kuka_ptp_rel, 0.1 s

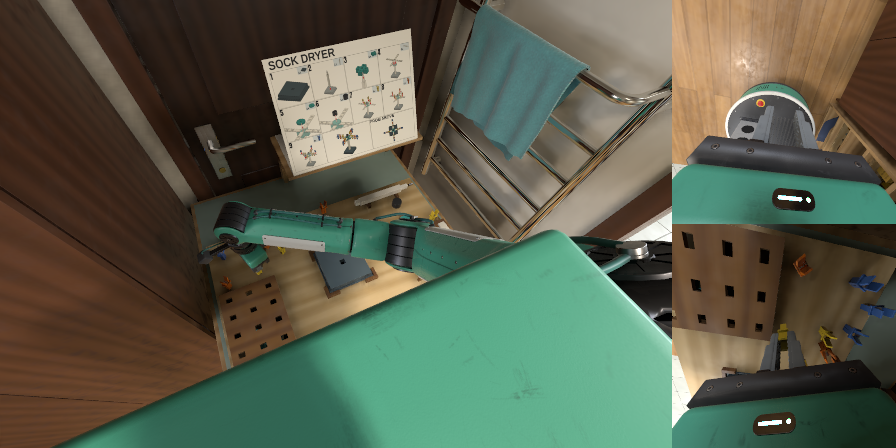R joints 38 7 -65 81 37 -92 -49, 520 37 905, 0 1 -100, 94 34 1, 11. L joints -50 -4 27 99 -157 53 -123, 5 402 704, 0 0 -100, 100 3 0, 30. Torso joints 858. Base. Head -23 57. Camera 117 -26 1636, 50 -22 -84, -40 -92 0

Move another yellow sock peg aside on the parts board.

R: PTP_REL {A1 -1.71, A2 1.92, A3 -0.47, A4 4.47, A5 -0.58, A6 -1.14, A7 1.86}
R: GRIP(7.4)
